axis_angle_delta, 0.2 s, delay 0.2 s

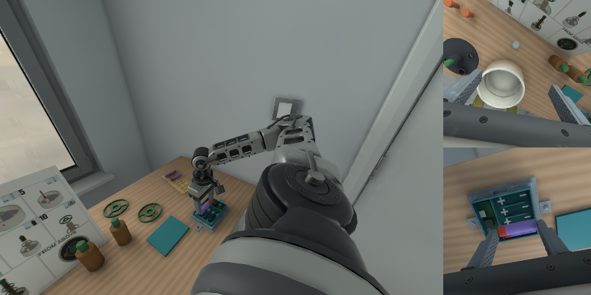R 298 -424 867, 1 0 -100, 16 99 0, 64. L 494 15 1061, 0 0 -100, 15 -99 0, 110. Base. Camera 77 -83 1332, 36 -80 -48, -91 -40 0

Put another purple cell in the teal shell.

right position: 0.0 0.0 -2.5; rotation: 0.01 -0.01 1.00 0.5; gripper: 7.4
left position: 0.0 0.0 0.0
base: 0.0 0.0 0.0
